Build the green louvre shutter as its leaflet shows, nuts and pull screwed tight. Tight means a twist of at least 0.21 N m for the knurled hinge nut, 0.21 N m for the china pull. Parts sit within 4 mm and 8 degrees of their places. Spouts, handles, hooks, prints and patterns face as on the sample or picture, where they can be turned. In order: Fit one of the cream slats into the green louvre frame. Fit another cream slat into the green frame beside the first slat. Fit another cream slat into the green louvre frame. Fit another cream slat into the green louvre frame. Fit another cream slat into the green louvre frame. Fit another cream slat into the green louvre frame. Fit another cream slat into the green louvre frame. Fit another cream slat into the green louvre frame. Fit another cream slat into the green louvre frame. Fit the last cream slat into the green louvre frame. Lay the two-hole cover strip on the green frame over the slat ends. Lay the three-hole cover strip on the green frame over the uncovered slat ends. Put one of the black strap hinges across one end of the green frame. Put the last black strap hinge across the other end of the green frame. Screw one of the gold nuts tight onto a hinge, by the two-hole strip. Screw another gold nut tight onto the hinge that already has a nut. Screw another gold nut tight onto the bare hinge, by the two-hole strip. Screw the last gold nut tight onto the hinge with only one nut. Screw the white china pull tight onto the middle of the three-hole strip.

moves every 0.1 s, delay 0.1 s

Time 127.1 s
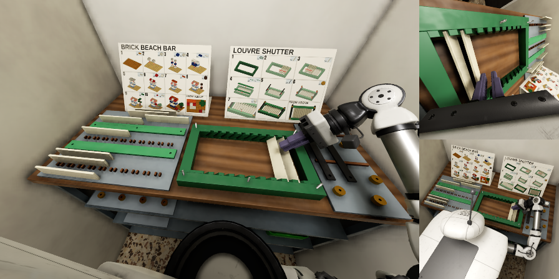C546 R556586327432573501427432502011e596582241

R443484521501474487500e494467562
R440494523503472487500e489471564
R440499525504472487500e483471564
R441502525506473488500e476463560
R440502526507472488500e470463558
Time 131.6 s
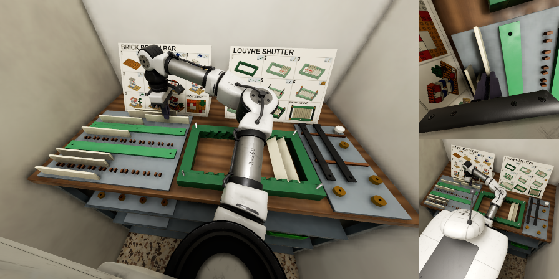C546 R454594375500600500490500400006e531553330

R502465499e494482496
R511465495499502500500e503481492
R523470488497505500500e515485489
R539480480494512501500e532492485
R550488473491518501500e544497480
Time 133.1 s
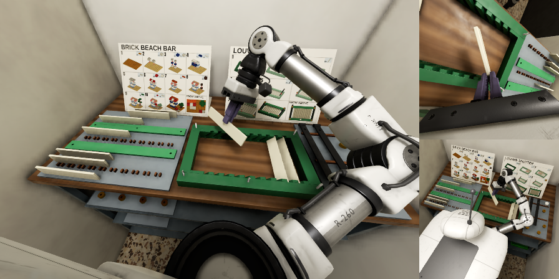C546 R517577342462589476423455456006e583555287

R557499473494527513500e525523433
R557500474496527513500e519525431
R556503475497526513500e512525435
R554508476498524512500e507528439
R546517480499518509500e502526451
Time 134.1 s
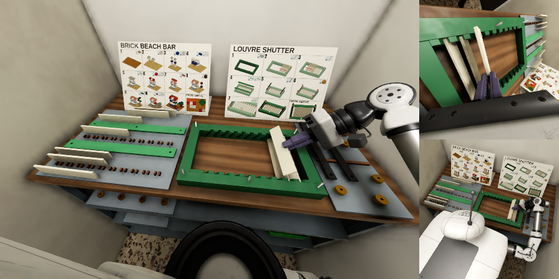C546 R559586324429571504430429509006e596577237

R500501500
hold
hold
R500504500
R500509500
R500511501
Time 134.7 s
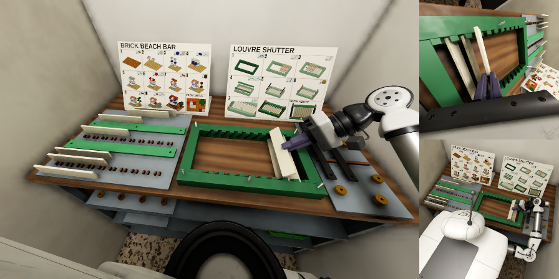C546 R559588324430571504430429509006e596578237

R500509502
R500507502500499500500
R499506502
R497507501501499499500
R494509501501500499500
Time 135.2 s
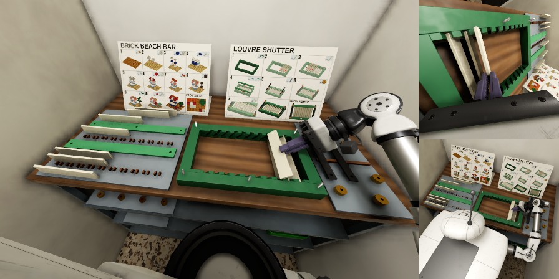C546 R559592325429571504430429507006e596581237

R491510501
R489512501501501500500
R488512501e499506494
R489510500501501500500e499504494
R494506500
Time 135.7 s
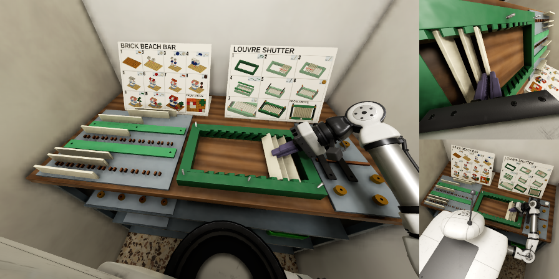C546 R554597325430571506429429507006e595585236

hold
hold
hold
R500500500500500500510
R500500500500500500505
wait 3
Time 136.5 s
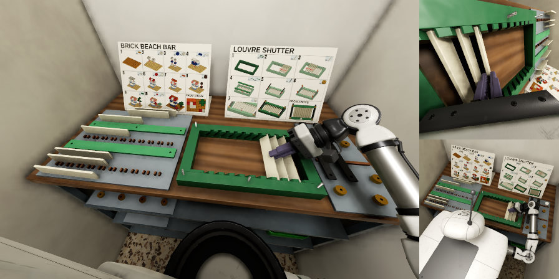C546 R553598325430571506430429507014e595585235

R500500500
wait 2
R503496500
R506490499
R502480501
R493471503500499499500
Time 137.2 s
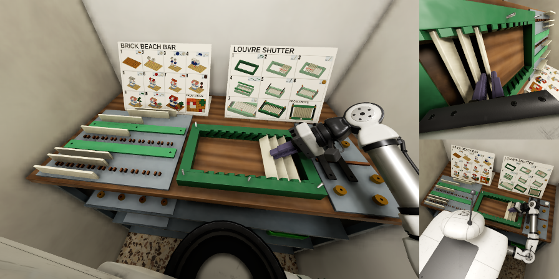C546 R554596325430571506430429507011e595584235

R477465507500495497500
R463464510500491495507e501465529
R449473513500486493500e499463541
R442483515500483492500e496469551
R438493517501480491500e492474559
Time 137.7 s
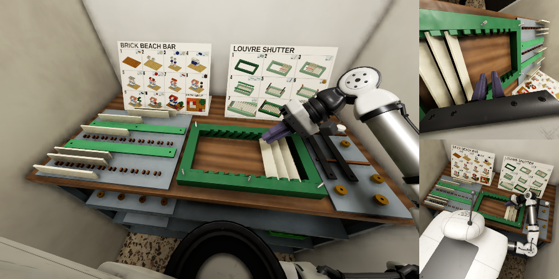C546 R537580329436576496424435496018e595568253

R437498518502479490500e487475562
R437501517503479490500e480475565
R437501517503479490500e474476565
R438502518504479491500e468477564
R438502519505479491500e461478563
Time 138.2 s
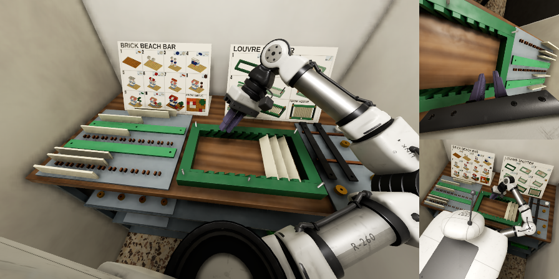C546 R506579337455587479421450465018e584555285

R438501520506479491500e455479560
R437501520507479492500e449481557
R437501520507480492500e444483552
R438501520508480493500e440486547
R438501521508479493500e436488542
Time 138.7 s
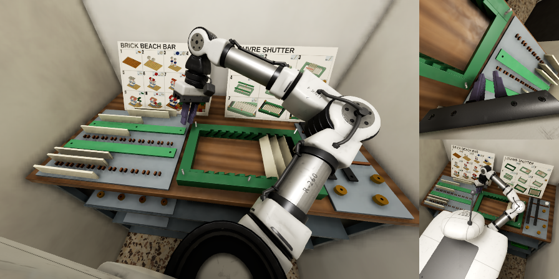C546 R477580346475594475432465436018e563547309

R438501521509479494500e434490536
R437501521509479495500e431493531
R437501522510479495500e430495524
R437501523510479496500e429497518
R437501523511480497500e429499513
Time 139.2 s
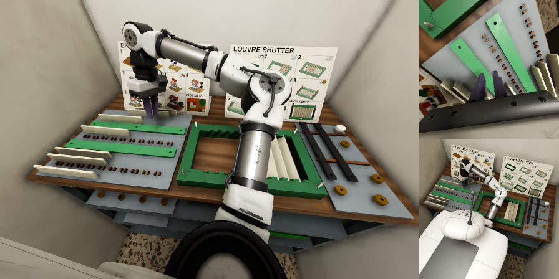C546 R445580356493598484458482411018e529543326

R436501523510481498500e429503508
R437501523509483498500e429503502
R443501521507488499500e433505497
R451501518505493500500e441505493
R465502513502497500500
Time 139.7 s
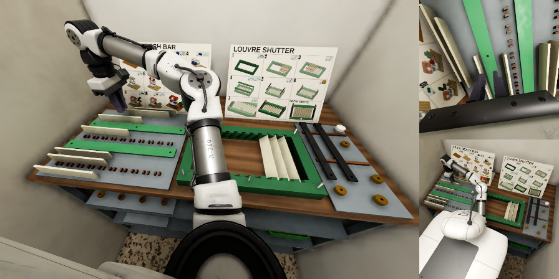C546 R413580366500600498487498401018e493543329

R478502509501499500500
R491502506
R498500503
hold
hold
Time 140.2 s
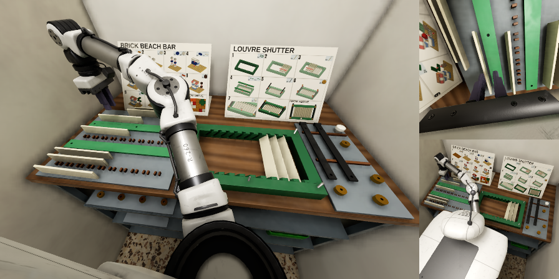C546 R403580370500600500490500400018e478545326

hold
R501506503
R501513505
R502522509
R502527510
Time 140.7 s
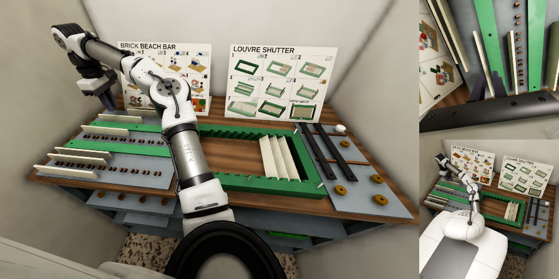C546 R403583371500600500490500401018e479547327

R502525508
R501520504
R500515501
R500513500e504502502
hold
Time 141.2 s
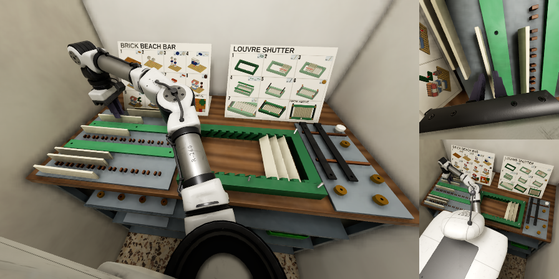C546 R403595374500600500490500400018e481553330

R500502500
hold
hold
hold
R500500500500500500482
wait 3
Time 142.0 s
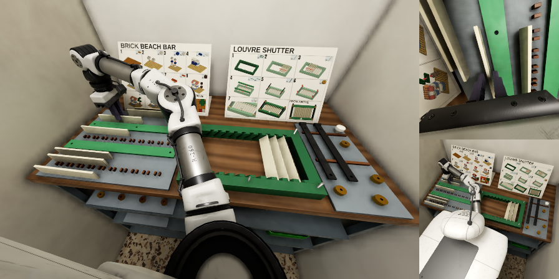C546 R404596374500600500490500401013e481552330

hold
hold
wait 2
R500493500
R500485500
R500473500
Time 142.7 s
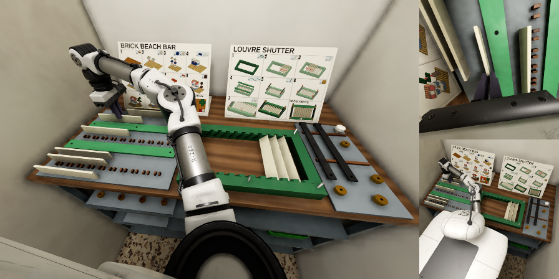C546 R404593374500600500490500401006e481551329

R502466499
R511465496500501500500
R523470492499503500500e523481498
R540480487497507501500
R553487481494511501500
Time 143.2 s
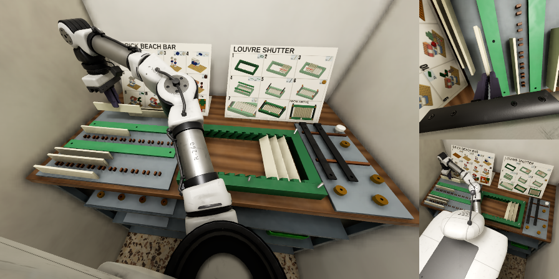C546 R410579372500600500487500401006e483545328

R561494478491515502500e571493504
R563498476490519502500e572495498
R563500476489521503500e573498493
R562500476489521504500e572502489
R562499477490521505500e571504483
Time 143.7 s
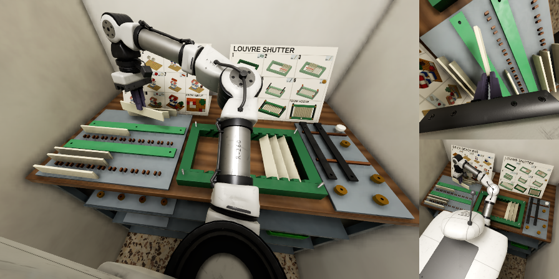C546 R443577360492599485456483412006e525541327

R561499477490521505500e570506477
R561499477490521506500e568508471
R561499478491521506500e567510465
R561500478492521507500e565512459
R561499478492521508500e561514454
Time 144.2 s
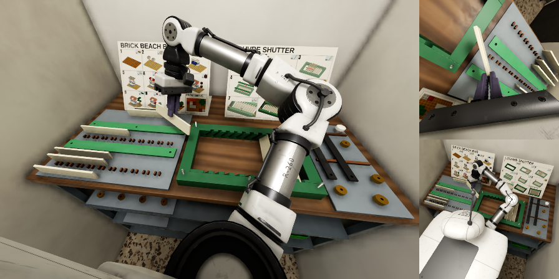C546 R471576350477595476433467434006e553544315

R561499479492521509500e557517449
R561499480493521509500e552519444
R561499480494521509500e547521440
R560498480495521509500e541523438
R560498480496521510500e534524436
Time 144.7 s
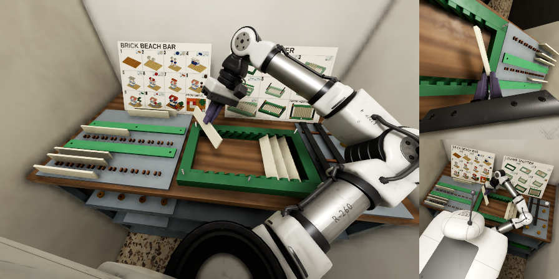C546 R504576338453586480420448470006e585555283

R561499481496521510500e527524436
R561499481497520510500e521525436
R560500482498520510500e515525438
R560504482499519509500e510527441
R558510482499516508500e505527448
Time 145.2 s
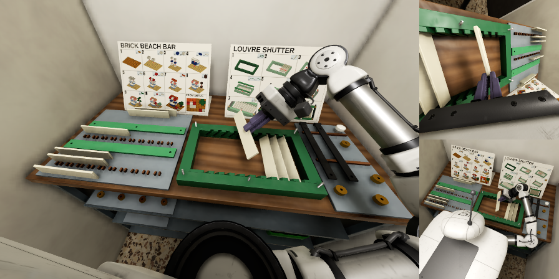C546 R535576330434575497425434500006e595568251

R549519485499511505500e502526460
R537525489500507503500e500524474
R521524494500503501500e499517485
R510519497e500511492
R503510499
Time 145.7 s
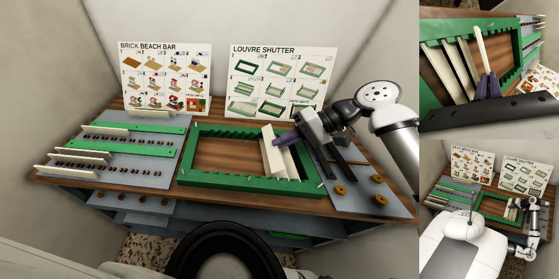C546 R551585325429571505430429509006e596578238

hold
hold
hold
hold
hold
R500504501
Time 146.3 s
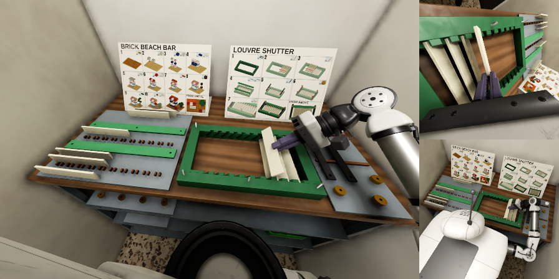C546 R552587325430571504430430509006e596579237

R500508501
R500510501
R500509502
R499507502500499500500
R498507502
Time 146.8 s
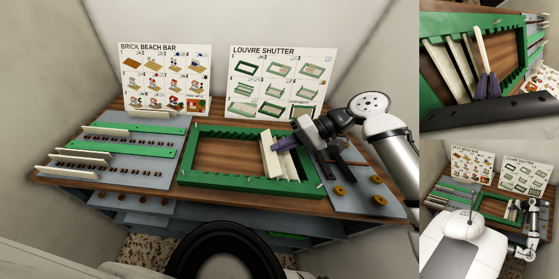C546 R551591325430571504430430509006e596582238

R496507502501499500500
R494508501
R491510501501501500500
R489511501501501500500e500505495
R489511501501501500500
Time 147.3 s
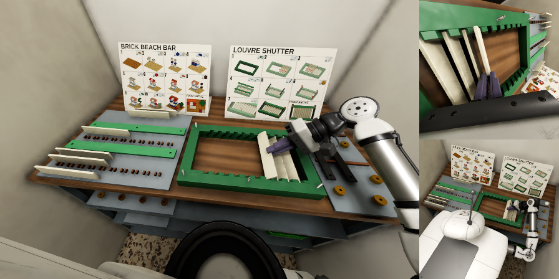C546 R548595326429571505430429507006e595585237

R490509500
R494505500
hold
hold
hold
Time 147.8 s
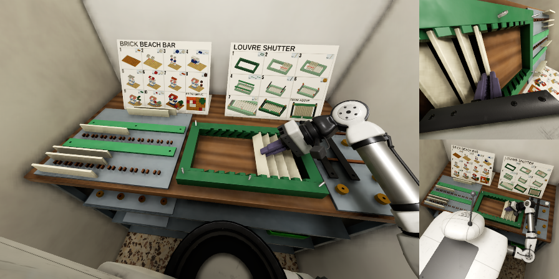C546 R545596326430571506430429507006e595584237

R500499500500500500510
R500500500500500500505
R500500500
hold
hold
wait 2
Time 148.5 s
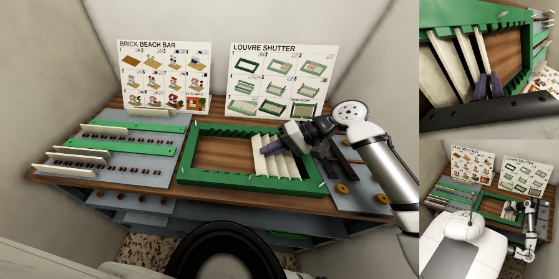C546 R545596326430571506430429507011e595584237

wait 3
R503496500
R506490499
R503481500
R494473501500499499500
R478466503500495498500e501473518
R464465505500492496507e500466527
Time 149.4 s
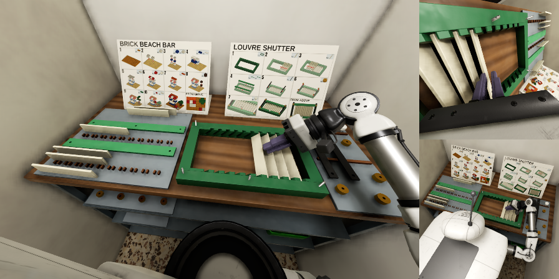C546 R545587326430571505429430506011e596577240

R450472507500487493500e499467539
R442482508501483491500e496470550
R438492508501480490500e492472556
R437498509502479490500e486472560
R437500509503479490500e480472562
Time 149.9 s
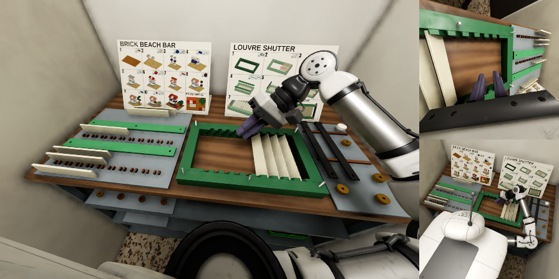C546 R521577329440579491421439488018e594564259

R437502509503479491500e474474563
R437502510504479491500e467474563
R437501511505479491500e460474562
R438501511506479491500e455488565
R438501511506480492500e448494564
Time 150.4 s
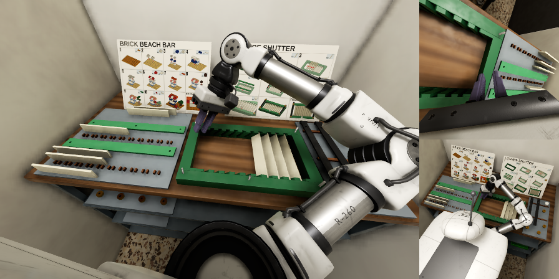C546 R486578334463590476424457452018e574549298

R437502511507480492500e443491557
R437501511508479492500e438484547
R437500512508479493500e434484540
R437501513509479494500e432486533
R437501513509479495500e430488527
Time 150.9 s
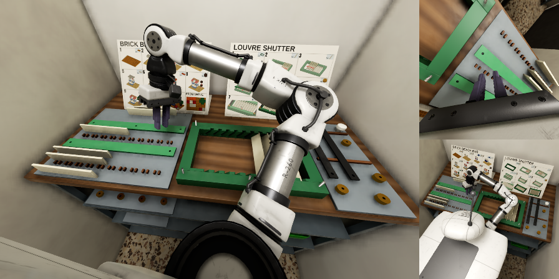C546 R454578339485596478442474423018e542543321

R437501513510479495500e429491521
R436501514510479496500e429494516
R436501514510480497500e429496510
R436500514510481498500e430499505
R437500514509483498500e430502500
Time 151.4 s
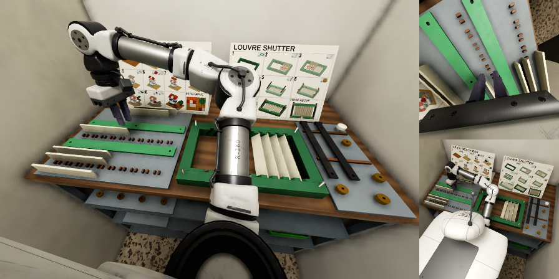C546 R425579344497599490470489405018e513540328

R442501513507488499500e437503496
R450501511505493500500e447504493
R465501508e463503493
R479501505501499500500
R491501504
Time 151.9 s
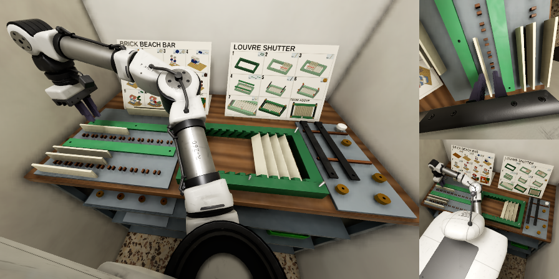C546 R398578349500600500489500401018e483542326

hold
hold
hold
R501505503e505498504
R502512505e507500505
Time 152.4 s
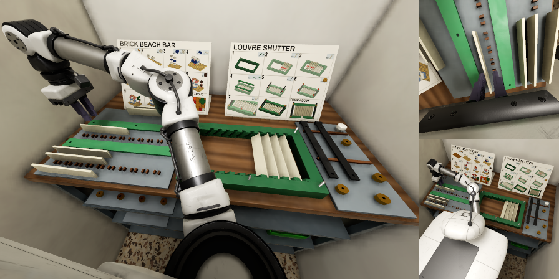C546 R396579350500600500489500401018e480542325

R504521508
R504528510
R503525508
R501520504
R501515501
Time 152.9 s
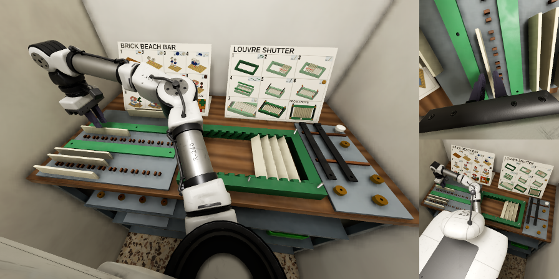C546 R397592354500600500489500401018e483549329

R500512500
R500507500500500501500
R500503500
hold
hold
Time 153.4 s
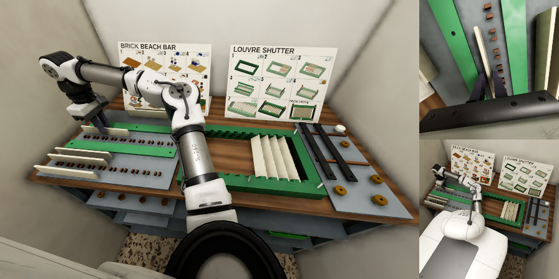C546 R397596354499600500489500401018e484550330

hold
R500500500500500500482
hold
hold
hold
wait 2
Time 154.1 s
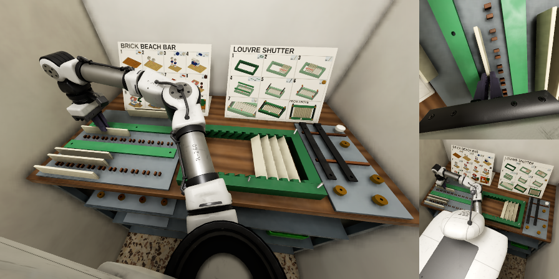C546 R397596354499600500489500401006e484550330

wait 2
R500493500
R500484500e497490496
R500472499e495485493
R503464499e496484493
R514464497500501500500e509483495
R528470494498504500500e525483499
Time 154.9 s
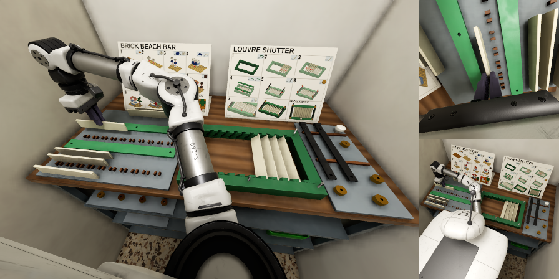C546 R398586354499600500489500401006e483546328

R546481490496509500500e546487503
R558489487493513501500e562492504
R566496485490518502500e571496501
R567498484489521503500e575500496
R566500483489522504500e575504491
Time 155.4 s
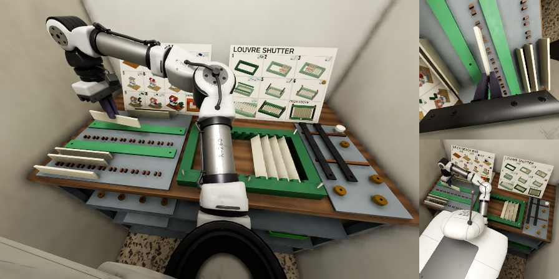C546 R424577348496599491468490406006e515540328

R566500483489522504500e575506485
R566500484489523505500e575509479
R566499485489523506500e574511472
R565499485490522507500e573514465
R565499485491522508500e570517459
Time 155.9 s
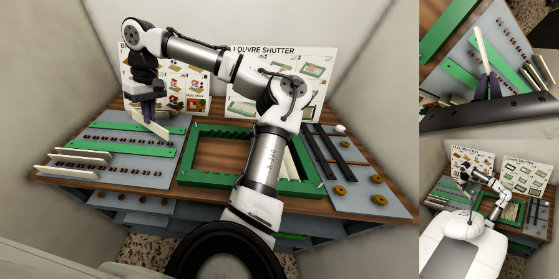C546 R457576341481596478437471428006e552544316

R565499485491522508500e567520452
R566499486492522509500e562523446
R565499487493522509500e556525441
R565499487494523510500e550528437
R565499488494523510500e542528435
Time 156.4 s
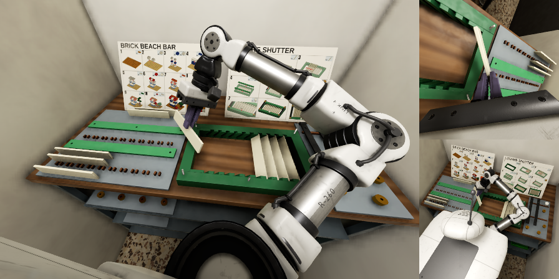C546 R489576334458588478421453461006e582555289

R565499488495522511500e535529432
R565499489496522511500e526528434
R565500489497522511500e520530433
R565503489498521510500e513530437
R562509489499518509500e507530445
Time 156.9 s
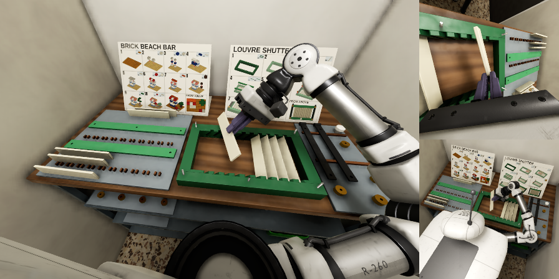C546 R522576329436576493424435496006e595571255

R553518491500513506500e503530456
R541525493500508503500
R524525496500504501500
R511520498
R503511500
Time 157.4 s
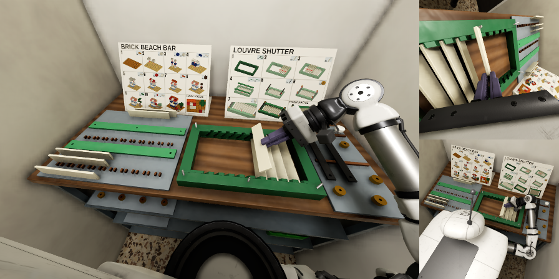C546 R543586325429570504430429509006e596584241

hold
hold
hold
R500504500
R500509500e500503497
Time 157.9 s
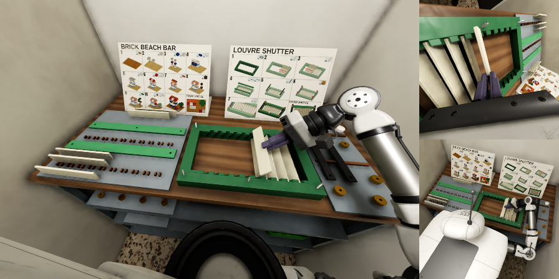C546 R544588325430571504430430509006e596584241

R500510501
R500508502
R500506502500499500500
R499507502501498500500
R496507502
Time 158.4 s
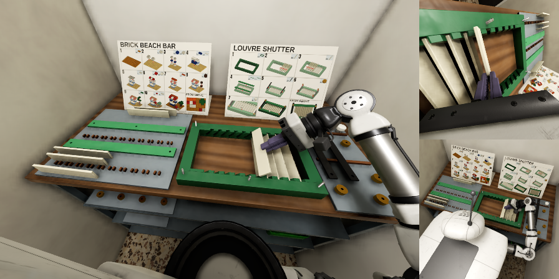C546 R544590326429571504430429508006e596585241

R493508501501500500500
R491510500501501500500
R489511500501501500500
R488511501
R490510501501501499500
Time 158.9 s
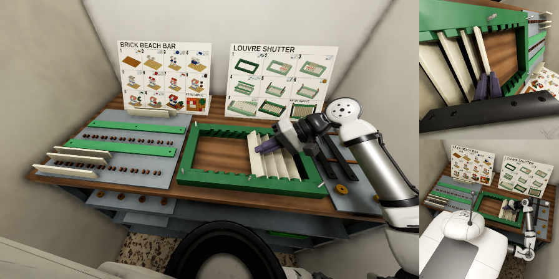C546 R539595326429571505430429507006e595589240

R494506500
hold
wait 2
R500499500500500501510
R500500500500500500505
R500500500500500500500
